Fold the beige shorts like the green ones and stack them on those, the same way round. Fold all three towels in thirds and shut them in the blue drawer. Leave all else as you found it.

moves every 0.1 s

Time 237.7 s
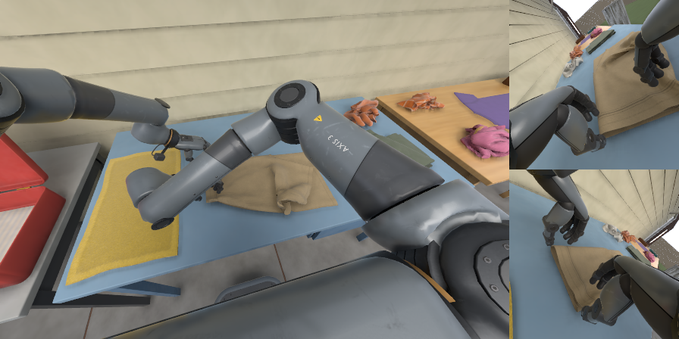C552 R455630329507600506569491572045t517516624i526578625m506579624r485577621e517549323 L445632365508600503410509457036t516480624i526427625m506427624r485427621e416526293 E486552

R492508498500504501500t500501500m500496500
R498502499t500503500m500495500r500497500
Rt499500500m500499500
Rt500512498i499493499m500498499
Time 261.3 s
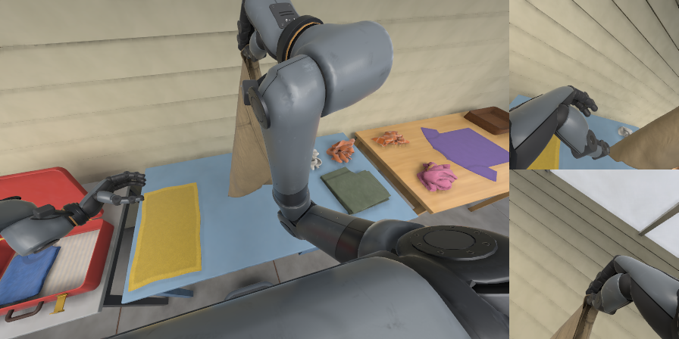C552 R494529349466558574475418552000t516539623i524549624m506551624r487548621e527609298 L407617323588534531534500406061t517492624i527415625m506414624r484415621e372535231 E486552

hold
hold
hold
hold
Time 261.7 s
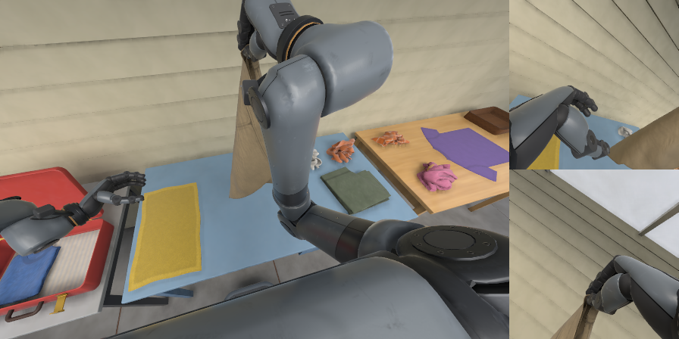C552 R494529349466558574475418552000t516539623i524549624m506551624r487548621e527609298 L407617323588534531534500406061t517492624i527415625m506414624r484415621e372535231 E486552

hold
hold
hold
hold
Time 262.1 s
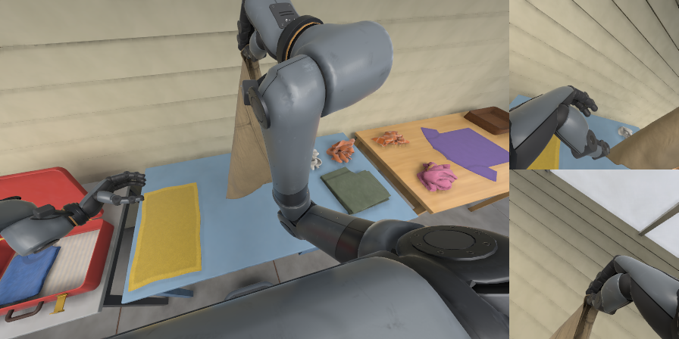C552 R494529349466558574475418552000t516539623i524549624m506551624r487548621e527609298 L407617323588534531534500406061t517492624i527415625m506414624r484415621e372535231 E486552

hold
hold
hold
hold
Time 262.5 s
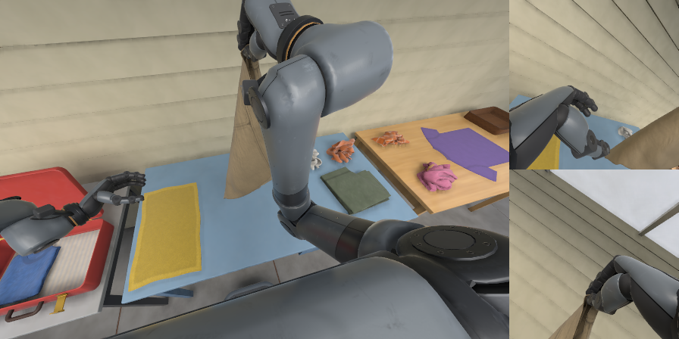C552 R494529349466558574475418552000t516539623i524549624m506551624r487548621e527609298 L407617323588534531534500406061t517492624i527415625m506414624r484415621e372535231 E486552

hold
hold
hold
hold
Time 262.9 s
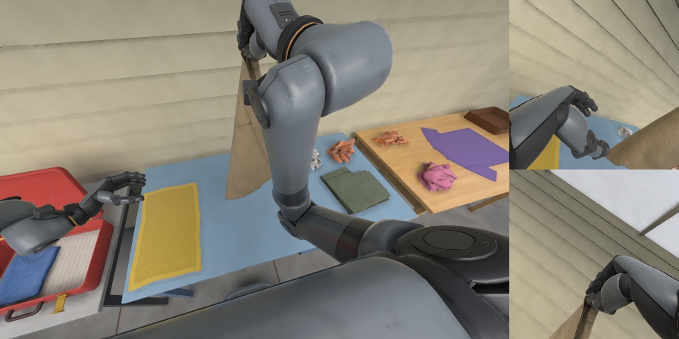C552 R494529349466558574475418552000t516539623i524549624m506551624r487548621e527609298 L407617323588534531534500406061t517492624i527415625m506414624r484415621e372535231 E486552

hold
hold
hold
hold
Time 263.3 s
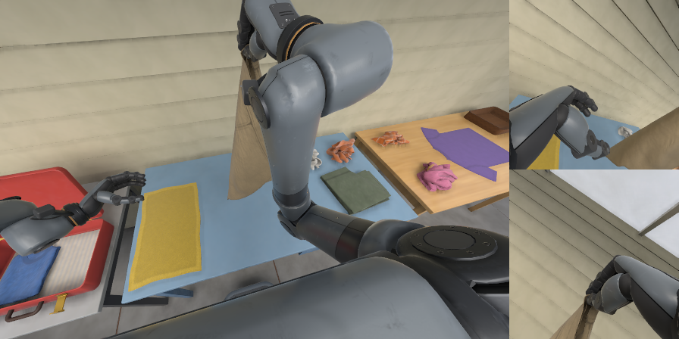C552 R494529349466558574475418552000t516539623i524549624m506551624r487548621e527609298 L407617323588534531534500406061t517492624i527415625m506414624r484415621e372535231 E486552

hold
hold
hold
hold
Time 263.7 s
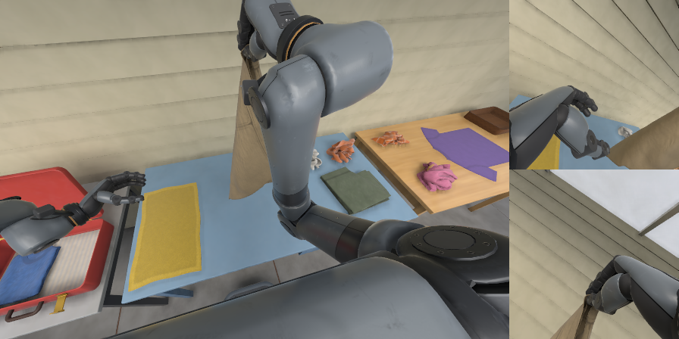C552 R494529349466558574475418552000t516539623i524549624m506551624r487548621e527609298 L407617323588534531534500406061t517492624i527415625m506414624r484415621e372535231 E486552

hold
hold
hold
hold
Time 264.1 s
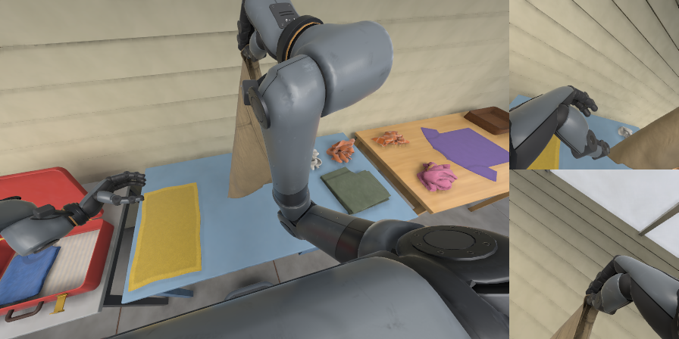C552 R494529349466558574475418552000t516539623i524549624m506551624r487548621e527609298 L407617323588534531534500406061t517492624i527415625m506414624r484415621e372535231 E486552

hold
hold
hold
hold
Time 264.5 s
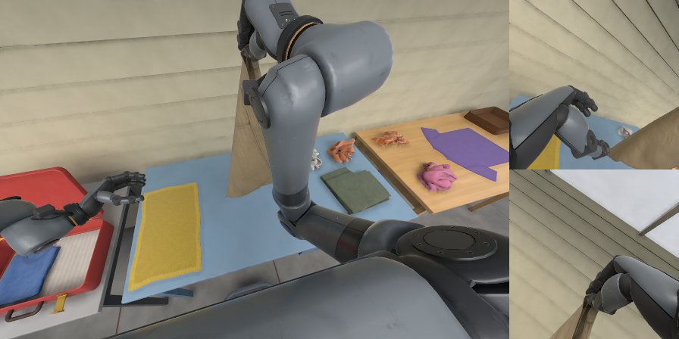C552 R494529349466558574475418552000t516539623i524549624m506551624r487548621e527609298 L407617323588534531534500406061t517492624i527415625m506414624r484415621e372535231 E486552

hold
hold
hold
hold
R496501503499503500500e504500504
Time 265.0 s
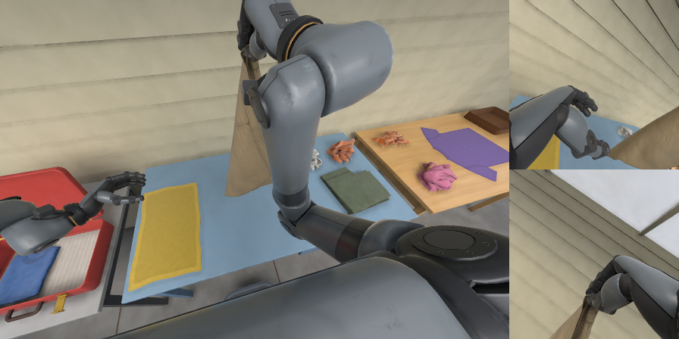C552 R494529349466558574475418552000t516539623i524549624m506551624r487548621e527609298 L407617323588534531534500406061t517492624i527415625m506414624r484415621e372535231 E486552

R492503507498506500500e507498507
R487504512498510499500e509494512
R483505515497513499500e510490517
R482506517496514499500e508486520
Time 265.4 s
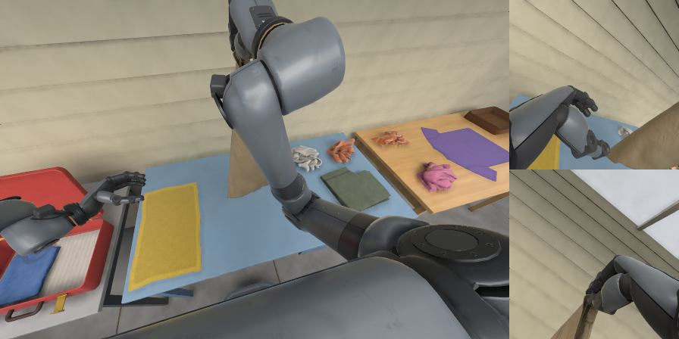C552 R489531354477561576483421558000t516539623i524549624m506551624r487548621e531606303 L407617323588534531534500406061t517492624i527415625m506414624r484415621e372535231 E486552

R482507518496514499500e505483520
R482506517497514499500e502481519
R483506516497513499500e500479518
R486504513497511499500e498482515
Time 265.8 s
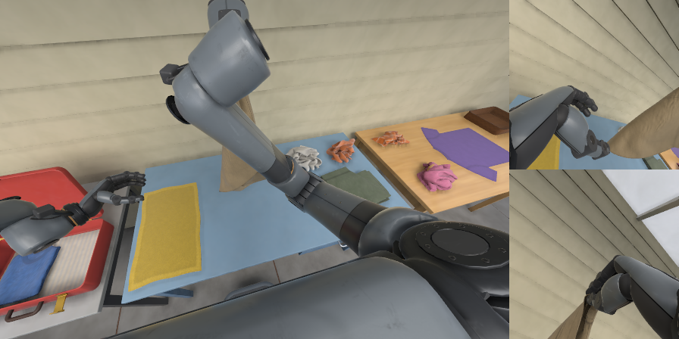C552 R481534361494566575495424565000t516539623i524549624m506552624r487548621e532598311 L407617323588534531534500406061t517492624i527415625m506414624r484415621e372535231 E486552

R490503509498508499500e497486510
R495501504499504500500e498492505
hold
R501499499500500500500
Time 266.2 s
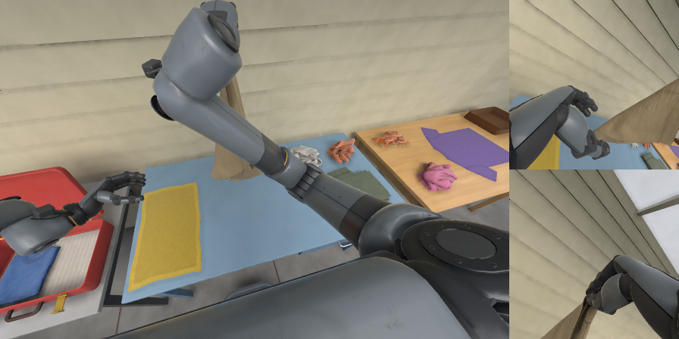C552 R479535364500567574500426567000t516539623i524549624m506552624r487548621e531594314 L407617323588534531534500406061t517492624i527415625m506414624r484415621e373535231 E486552

hold
R501499499
hold
hold
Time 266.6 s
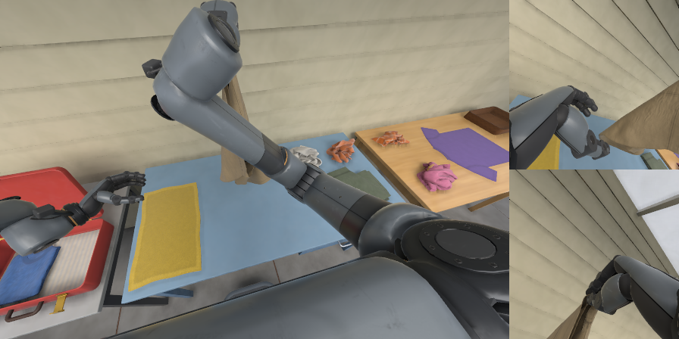C552 R479535364500567574499426567000t516539623i524549624m506552624r487548621e531594314 L407617323588534531534500406061t517492624i527415625m506414624r484415621e372535231 E486552

hold
hold
hold
hold
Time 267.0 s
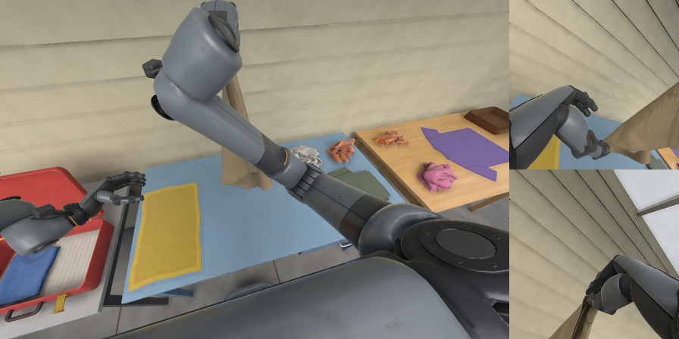C552 R479535364500567574499426567000t516539623i524549624m506552624r487548621e531594314 L407617323588534531534500406061t517492624i527415625m506414624r484415621e372535231 E486552

hold
hold
hold
hold
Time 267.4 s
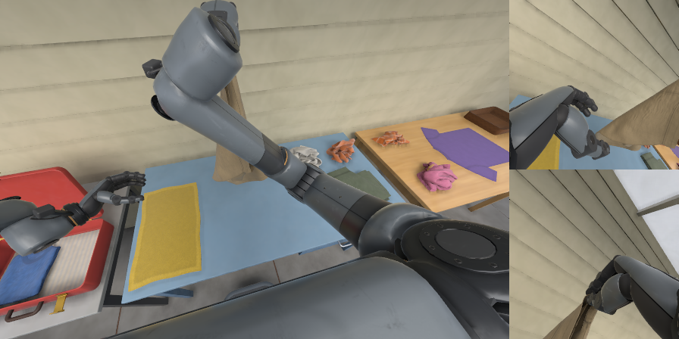C552 R479535364500567574499426567000t516539623i524549624m506552624r487548621e531594314 L407617323588534531534500406061t517492624i527415625m506414624r484415621e372535231 E486552

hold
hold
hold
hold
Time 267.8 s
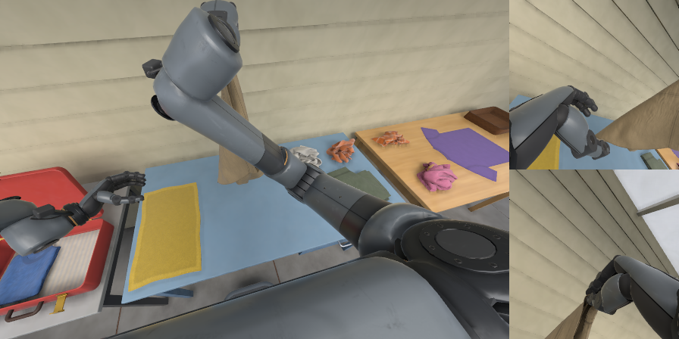C552 R479535364500567574499426567000t516539623i524549624m506552624r487548621e531594314 L407617323588534531534500406061t517492624i527415625m506414624r484415621e372535231 E486552

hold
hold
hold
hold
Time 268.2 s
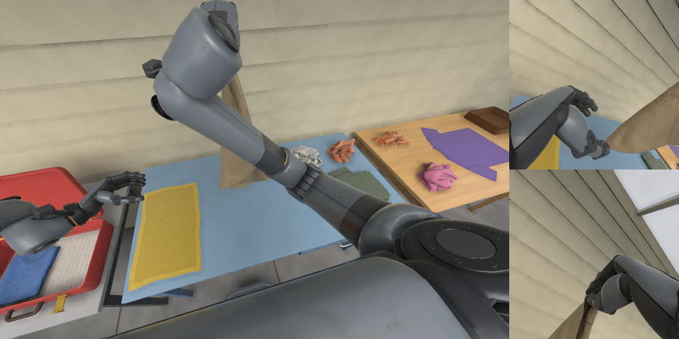C552 R479535364500567574499426567000t516539623i524549624m506552624r487548621e531594314 L407617323588534531534500406061t517492624i527415625m506414624r484415621e372535231 E486552

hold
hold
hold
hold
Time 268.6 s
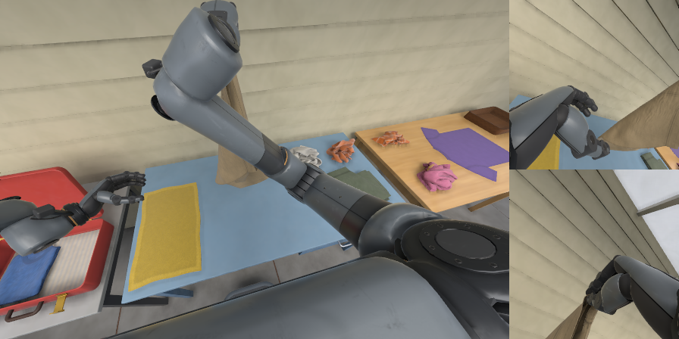C552 R479535364500567574499426567000t516539623i524549624m506552624r487548621e531594314 L407617323588534531534500406061t517492624i527415625m506414624r484415621e372535231 E486552

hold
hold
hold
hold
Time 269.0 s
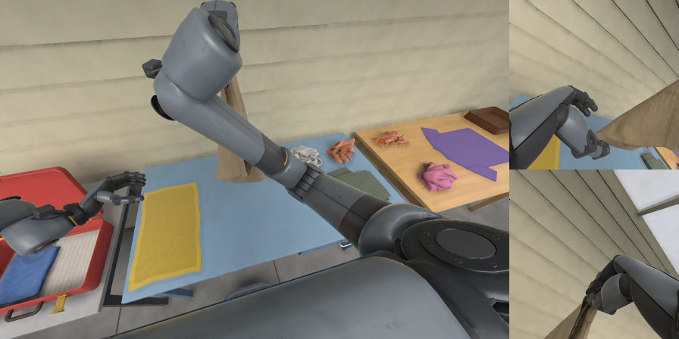C552 R479535364500567574499426567000t516539623i524549624m506552624r487548621e531594314 L407617323588534531534500406061t517492624i527415625m506414624r484415621e372535231 E486552

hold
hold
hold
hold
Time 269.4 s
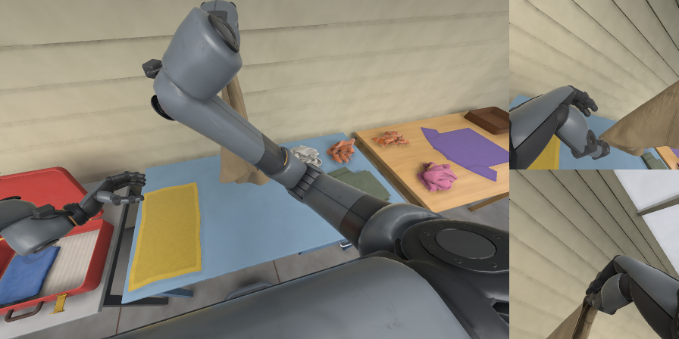C552 R479535364500567574499426567000t516539623i524549624m506552624r487548621e531594314 L407617323588534531534500406061t517492624i527415625m506414624r484415621e372535231 E486552

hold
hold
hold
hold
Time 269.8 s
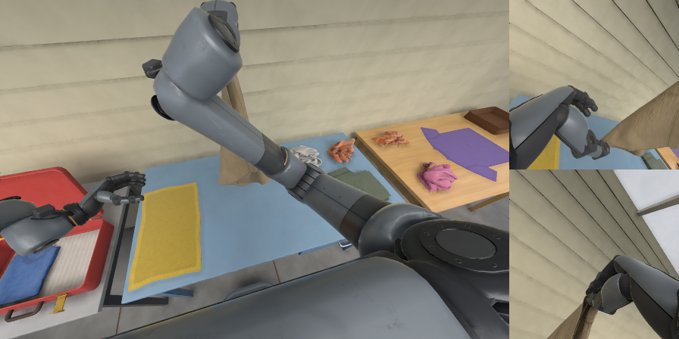C552 R479535364500567574499426567000t516539623i524549624m506552624r487548621e531594314 L407617323588534531534500406061t517492624i527415625m506414624r484415621e372535231 E486552

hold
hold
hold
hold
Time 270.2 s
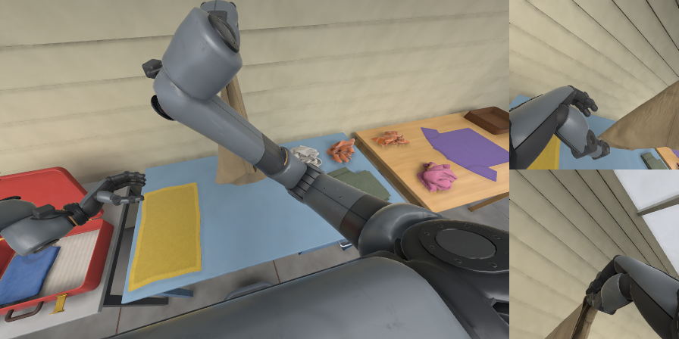C552 R479535364500567574499426567000t516539623i524549624m506552624r487548621e531594314 L407617323588534531534500406061t517492624i527415625m506414624r484415621e372535231 E486552

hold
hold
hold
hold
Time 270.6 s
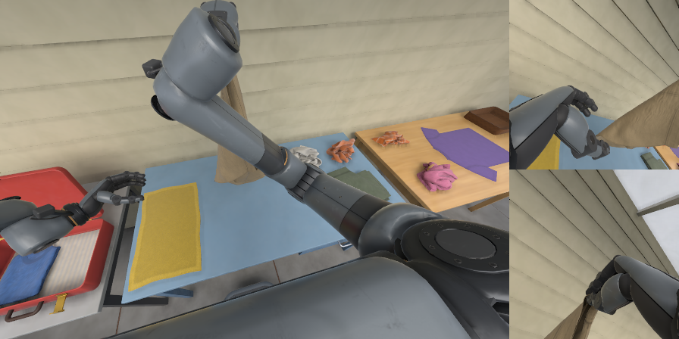C552 R479535364500567574499426567000t516539623i524549624m506552624r487548621e531594314 L407617323588534531534500406061t517492624i527415625m506414624r484415621e372535231 E486552

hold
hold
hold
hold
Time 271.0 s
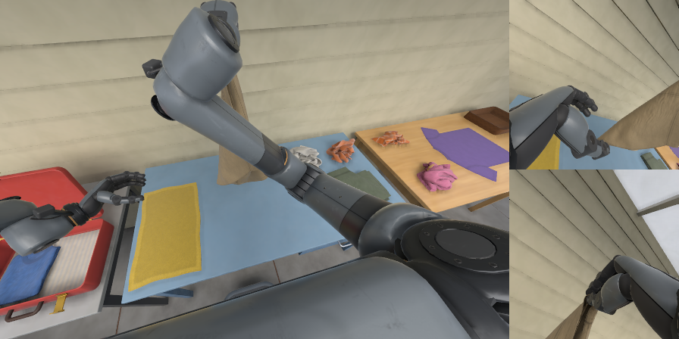C552 R479535364500567574499426567000t516539623i524549624m506552624r487548621e531594314 L407617323588534531534500406061t517492624i527415625m506414624r484415621e372535231 E486552

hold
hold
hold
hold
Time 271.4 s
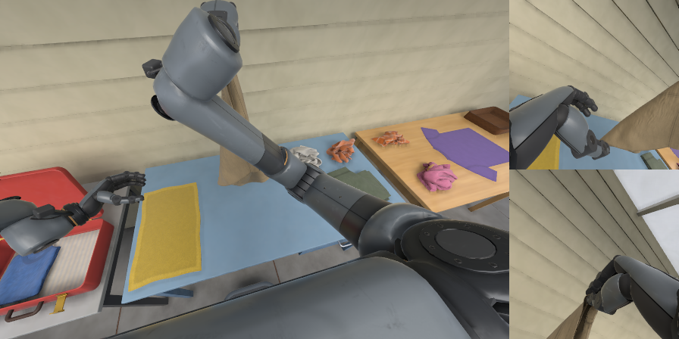C552 R479535364500567574499426567000t516539623i524549624m506552624r487548621e531594314 L407617323588534531534500406061t517492624i527415625m506414624r484415621e372535231 E486552

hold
Re508494507
Re523482518
Re533472524
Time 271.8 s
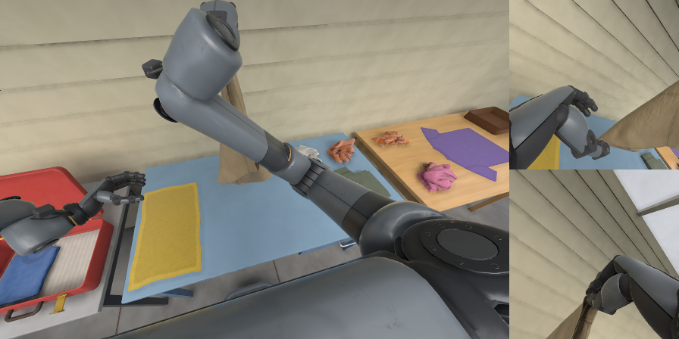C552 R479535364500567574499426567000t516539623i524549624m506552624r487548621e536591318 L407617323588534531534500406061t517492624i527415625m506414624r484415621e373535231 E486552

Re534466523
Re532464519
R501498499e531461516
Re529459513
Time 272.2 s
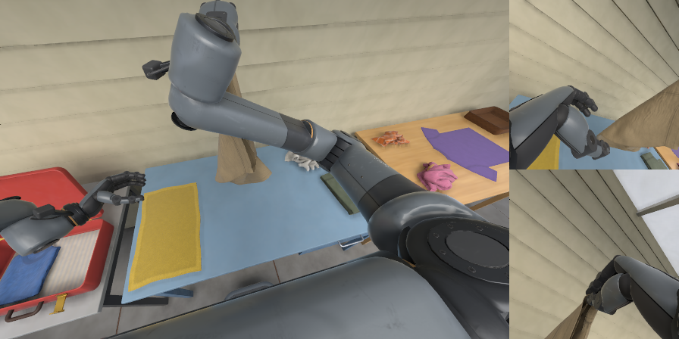C552 R479535364500567574499426567000t516539623i524549624m506552624r487548621e550575326 L407617323588534531534500406061t517492624i527415625m506414624r484415621e372535231 E486552

Re526458509
Re525456506
Re523455503
Re521455501
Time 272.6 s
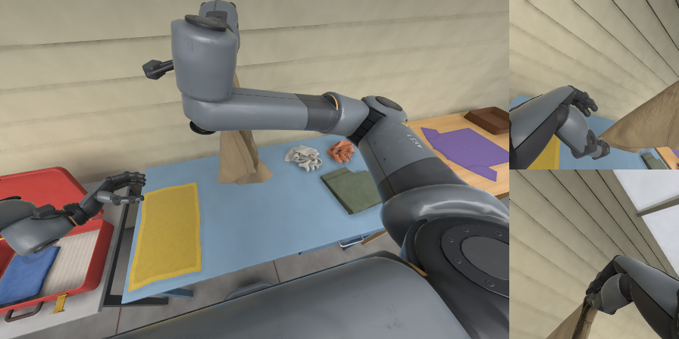C552 R479535364500567574499426567000t516539623i524549624m506552624r487548621e561556329 L407617323588534531534500406061t517492624i527415625m506414624r484415621e373535231 E486552

Re517454496
R500498498e516455494
Re512455491
Re510454488
